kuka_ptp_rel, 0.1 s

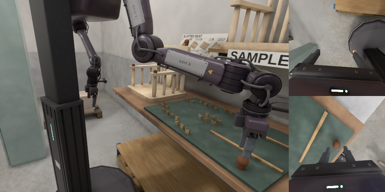R joints 0 13 81 69 -13 -81 2, 145 -658 855, 0 0 -100, -94 -33 0, 44. L joints 44 43 -124 93 -34 -44 119, 187 269 758, -1 23 -97, -29 -93 -22, 110. Torso joints 925. Base. Camera -383 -686 1162, 73 61 -32, 65 -76 3

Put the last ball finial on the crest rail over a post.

R: PTP_REL {A1 0.00, A2 0.86, A3 -0.57, A4 -2.53, A5 0.43, A6 1.73, A7 0.02}
